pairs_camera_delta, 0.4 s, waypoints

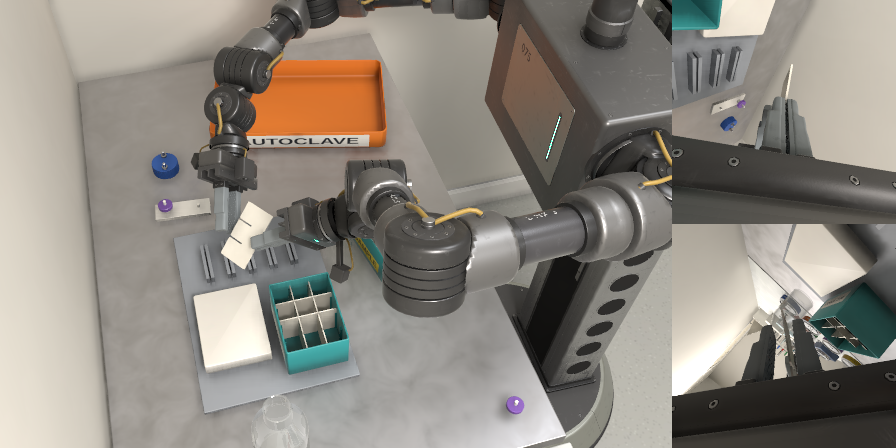R -187 3 1287, 0 98 -21, 49 19 85, 19. L -126 30 1245, -86 26 44, -50 -21 -84, 1. Camera 1174, 0 -62 -78

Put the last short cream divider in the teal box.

R: position x=+1 y=-21 z=+4 rotation rx=-0.1 ry=-0.1 rz=+0.0 | L: position x=+48 y=+20 z=-33 rotation rx=-28.6 ry=+16.2 rz=+10.9 grip=-1
